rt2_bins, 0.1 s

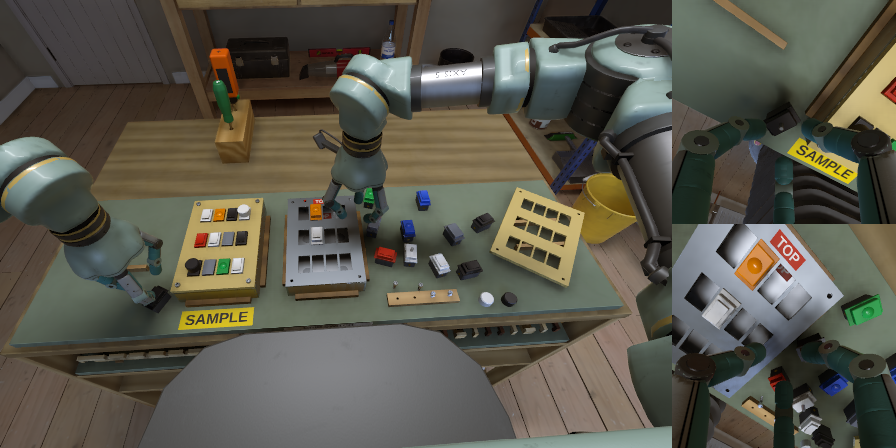R 495 -70 112, 0 0 -100, 25 -97 0, 38, tips 0 -27 147, 24 13 146, -23 14 146. L 374 303 94, 0 0 -100, 89 -46 1, 38, tips 0 27 147, 23 -13 146, -23 -14 147. Base. Head -4 52. Camera 101 -3 581, 61 -4 -79, -7 -100 0

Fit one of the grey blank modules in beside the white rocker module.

0 129 125 128 128 128 142 186 128 128 128 128 128 128 128 128 128 128 128 128 128 128 128 186 128 128 128 128 128 128 128 128 128 128 128 128 128 128
